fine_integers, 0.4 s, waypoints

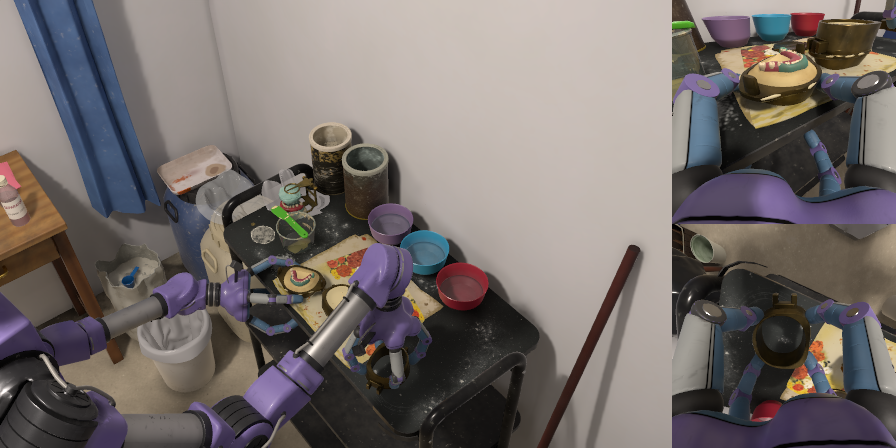R 641 -338 868, -9 -7 -99, 56 82 -11, 85, tips 0 -51 178, 52 1 178, 1 53 178, -54 0 178. L 696 8 767, 71 -68 -18, -40 -60 69, 111, tips 0 69 179, 68 -2 179, 0 -62 178, -62 0 178. Camera -30 -912 2176, 49 51 -71, 67 -74 -6
64113,-33808,86826,-9155,-29293,1437,8526,0,-5139,17802,5174,75,17807,74,5347,17806,-5362,-16,17810,69590,767,76674,18969,183,11372,11084,0,6854,17907,6788,-247,17913,-1,-6190,17845,-6191,1,17845

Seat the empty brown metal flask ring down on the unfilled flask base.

64962,-30091,89123,-11543,-28674,1230,7085,0,-3654,17318,3074,-123,17107,-35,3074,17104,-3068,-3,17078,69613,775,76662,18961,205,11346,10786,0,6560,17886,6276,-48,17900,-1,-6148,17839,-6149,1,17838
